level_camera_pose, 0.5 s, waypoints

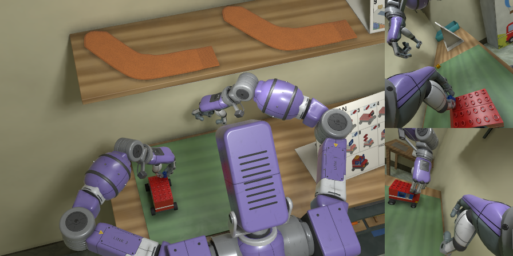R 61 1350 1016, 0 100 0, -97 0 23, 25, tips 16 19 106, 16 74 108, 6 43 74, -10 40 66. L -92 1443 871, 1 100 -2, -87 0 -49, 8, tips 16 -33 124, 23 -56 125, 5 -56 125, -10 -43 56. Base. Camera 2361, 0 81 59, 100 0 0
R515837504500600500403500523025t500500500i500500500m500500500r500500500 L477861468501600498413500451008t500500500i500500500m500500500r500500500 B500500500

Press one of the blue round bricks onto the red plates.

R515837504500600500403500524025t501500500m500501499 L477862468501600498413500451000t498488496i500504499m500507497
